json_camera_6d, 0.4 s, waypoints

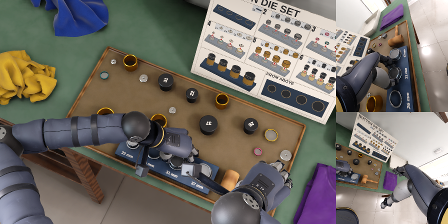R 158 152 944, 0 41 91, 65 -69 31, 96, tips 15 -12 123, 21 106 124, 4 106 125, -13 107 122, -28 104 102. L 26 130 1344, 0 41 91, -100 -1 1, 31, tips 15 -22 124, 24 -69 126, 6 -68 125, -10 -42 56, -22 -42 51. Camera 1321, 0 -41 -91
{"right": {"position": [0.158, 0.152, 0.944], "rotation": [-0.757, -0.596, 0.268, 0.654, -0.692, 0.306], "gripper": 0.096, "thumb": [0.015, -0.012, 0.123], "index": [0.021, 0.106, 0.124], "middle": [0.004, 0.106, 0.125], "ring": [-0.013, 0.107, 0.122], "little": [-0.028, 0.104, 0.102]}, "left": {"position": [0.026, 0.130, 1.344], "rotation": [-0.015, 0.912, -0.410, -1.000, -0.013, 0.006], "gripper": 0.031, "thumb": [0.015, -0.022, 0.124], "index": [0.024, -0.069, 0.126], "middle": [0.006, -0.068, 0.125], "ring": [-0.010, -0.042, 0.056], "little": [-0.022, -0.042, 0.051]}}

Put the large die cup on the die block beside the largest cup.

{"right": {"position": [0.158, 0.152, 0.944], "rotation": [-0.757, -0.596, 0.268, 0.654, -0.692, 0.306], "gripper": 0.096, "thumb": [0.015, -0.012, 0.123], "index": [0.021, 0.106, 0.124], "middle": [0.004, 0.106, 0.125], "ring": [-0.013, 0.107, 0.122], "little": [-0.028, 0.104, 0.102]}, "left": {"position": [0.026, 0.128, 1.340], "rotation": [-0.015, 0.912, -0.410, -1.000, -0.014, 0.006], "gripper": 0.033, "thumb": [0.015, -0.021, 0.124], "index": [0.024, -0.070, 0.126], "middle": [0.006, -0.070, 0.125], "ring": [-0.010, -0.043, 0.056], "little": [-0.021, -0.042, 0.051]}}
